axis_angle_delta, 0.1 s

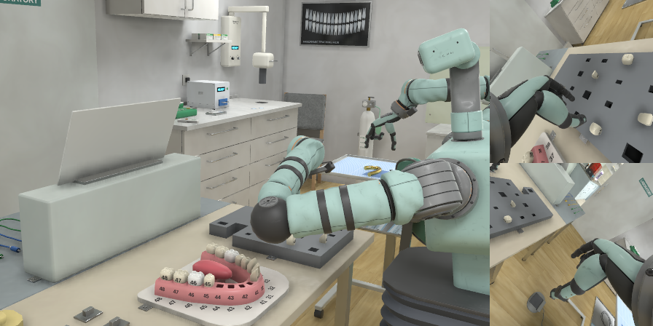R 350 -369 246, -1 -1 -100, 99 11 -1, 48, tips 13 -2 104, 13 80 105, 5 37 62. L 466 35 118, -8 -5 -100, -90 42 5, 20, tips 13 -16 105, 13 -62 105, 6 -37 63. Base. Camera -104 1231 556, 50 -84 -23, -86 -52 2

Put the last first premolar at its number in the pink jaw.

right position: 0.0 0.0 0.0; rotation: 0.96 -0.04 0.28 0.1; gripper: 4.8; thumb: 0.0 0.0 0.0; index: 0.0 0.0 0.0; middle: 0.0 0.0 -0.1
left position: -0.7 -5.2 0.0; rotation: 0.13 -0.19 0.97 7.7; gripper: 2.1; thumb: 0.0 0.0 0.0; index: 0.0 0.0 0.0; middle: 0.0 0.0 0.0
base: 0.0 0.0 0.0
